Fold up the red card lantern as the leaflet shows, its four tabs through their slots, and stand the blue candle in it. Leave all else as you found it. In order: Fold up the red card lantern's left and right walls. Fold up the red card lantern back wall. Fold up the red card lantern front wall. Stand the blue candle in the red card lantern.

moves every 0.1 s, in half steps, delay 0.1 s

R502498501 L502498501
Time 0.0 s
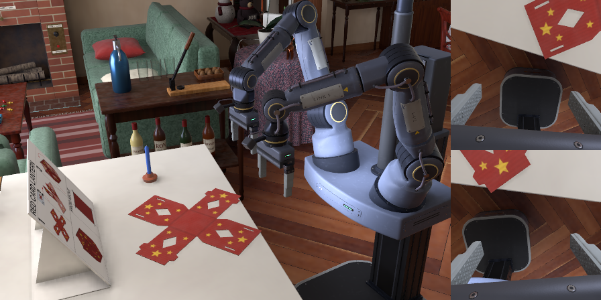C527 R513690631500600500451500587110e563595680 L532681551500600500451500587110e607598549

R502492501 L502494501
R502480501e500482500 L502480501e500482500
R503462499e498464499 L502462501e500464500
R503450499e500452500 L502448501e500452500
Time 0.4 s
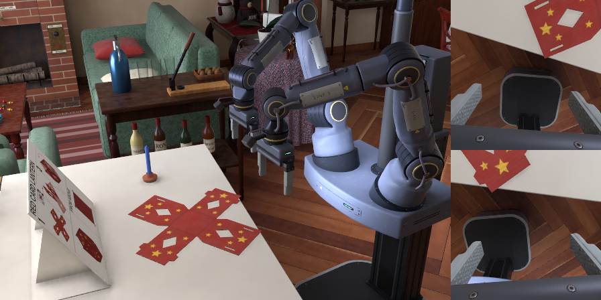C527 R513687631500600500451500587110e563594680 L532678551500600500451500587110e607598549

R502450501e500454500 L503448499e500454500
R502456501e498456499 L503456499e498458499
R502470501e494464498 L502472501e496464498
hold
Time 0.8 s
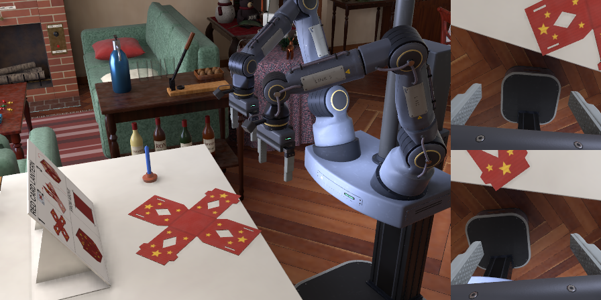C527 R513678631500600500451500587110e563584681 L532668551500600500451500587110e607588549

hold
hold
hold
hold
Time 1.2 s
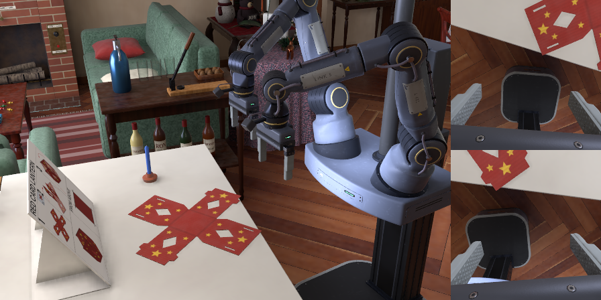C527 R513677631500600500451500587110e563582680 L532668551500600500451500587110e606586549

B502500499
B512499495
B526498488
B541496482
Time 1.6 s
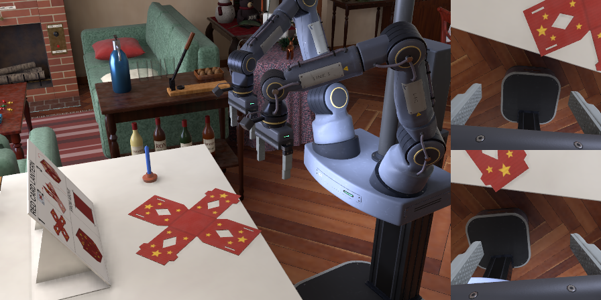C527 R512677631500600500452500588110e561582680 L529667551500600500452500588110e605586548

B552495477
B558494474
B561494472
B556494475
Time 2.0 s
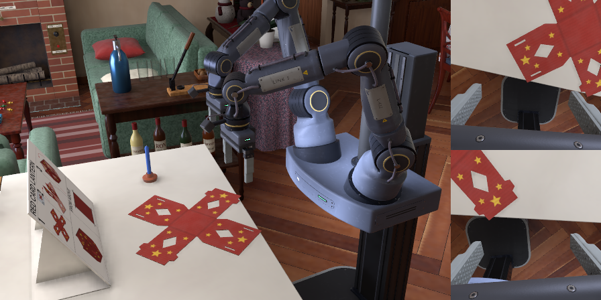C527 R491677630500600500458500591110e546582676 L503668548500600500458500591110e581586542

B550495478
B537496483
B523498489
hold
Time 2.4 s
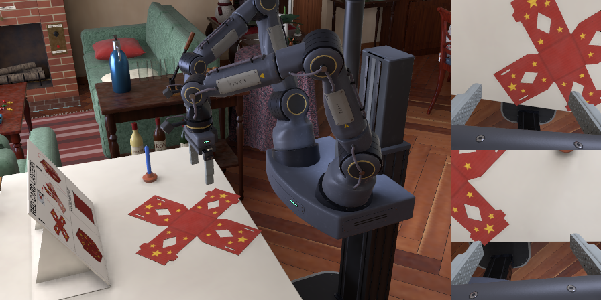C527 R474677631501600500463500593110e531582673 L482668548500600500463500593110e558585536

hold
hold
hold
hold
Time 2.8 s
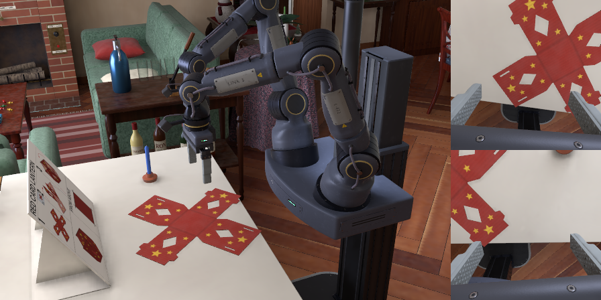C527 R474677631500600500463500593110e530582673 L481667549500600500463500593110e555585536

hold
hold
R486504482500492500500 L520510503500488500500
R465512460498480499500 L536524503502474501500
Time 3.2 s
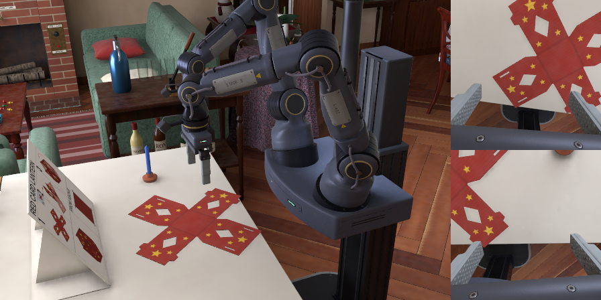C527 R474677631500600500463500593110e529582672 L481668549500600500463500593110e555586536

R444518438498470499500 L555538504501460502500
R431522424498464499500 L567544505501450502500
R426526417498460499500 L574552509503446503500
R425526415498458499500 L570558508503444503500
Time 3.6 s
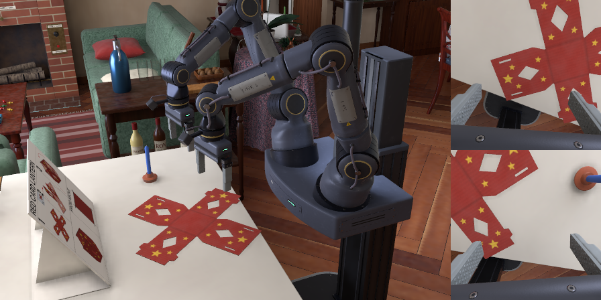C527 R461681617502600499444502583110e515585665 L492676550499600501437499577110e561583536

R425526415498458499500 L560564507503452503500
R424532416498458501500 L550572507502462501500
R432548427496462501500 L534580505500478500500
R443568440498468499500 L522586504500492500500
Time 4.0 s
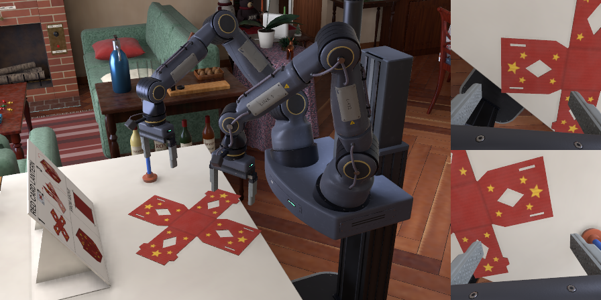C527 R446688600503600498422503562110e497595652 L504691551497600502416496554110e565582536

R464590462498482499500 L512586501
R483604479499492502500 L506586500
R495592497 L502570501
R502570501 L501554502
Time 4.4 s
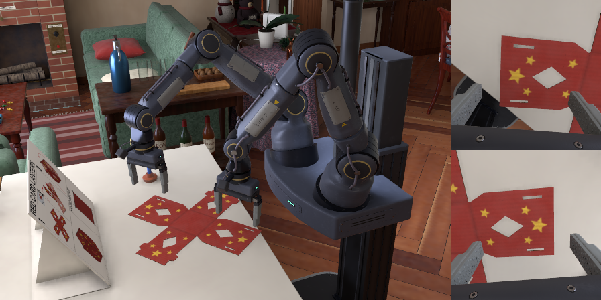C527 R439707592504600498415504552110e485608643 L506709551497600502415496553110e553585539

R501538502 L504528501
hold
L502498501
R502498501
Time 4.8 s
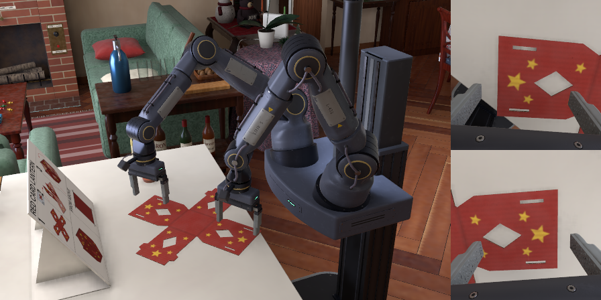C527 R439714593503600498415504552110e482612641 L506714551496600502415496553110e547588540

L500500500
hold
hold
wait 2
R505522503 L498524506
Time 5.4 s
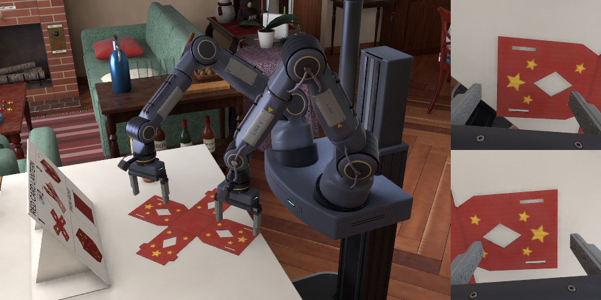C527 R439714593503600498415504552110e482612641 L506714551496600502415496553110e547588540

R509548504498502499500 L494548509
R507554504 L494554509
R506538500 L497540505502500501500
R509518496 L497520503
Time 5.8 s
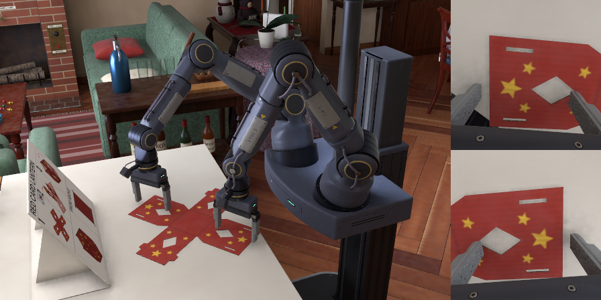C527 R440722593504600497415505553110e480615641 L504722553497600502415496553110e539593542

R512506495 L493506504
R514504493 L490506508
R515502491 L485504511
R512494493 L487496509
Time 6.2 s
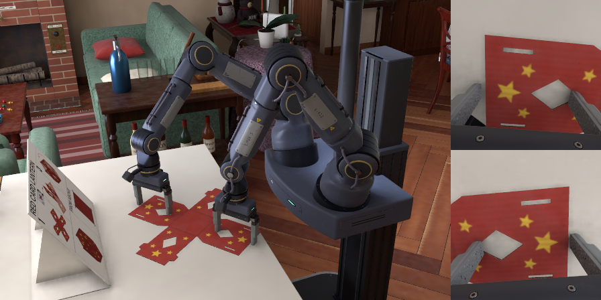C527 R441724593502600498415503553110e480616639 L504724553499600501415498553110e537594543

R510486494 L492488506
R512476493496500499500 L492478506506500502500
R512472493491500502500 L492472506508500500500
R513468491489498503500 L488466505513500499500
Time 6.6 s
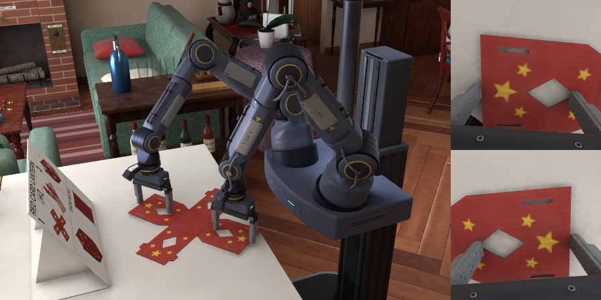C527 R441722593502600498416503554110e481614640 L503722554499600502415498553110e538594542

R511464488486498505500 L484460506513502497500
R512456485489500503500 L480452507511502499500
R517448484492500500500 L475446510508500500500
R521446481 L472444511
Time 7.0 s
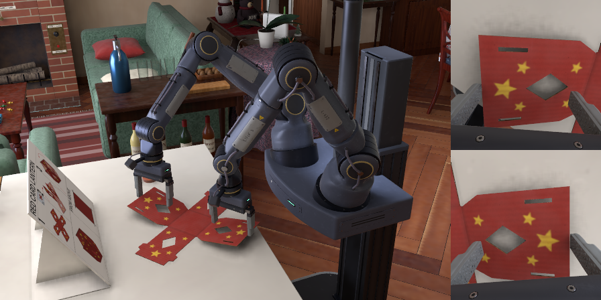C527 R441715592497600491415502553110e485608644 L502715554503600508415498553110e542592536

R524444477 L467442514
R527448474497498497500 L463444517
R527456474 L463454517
R507492487 L484490504
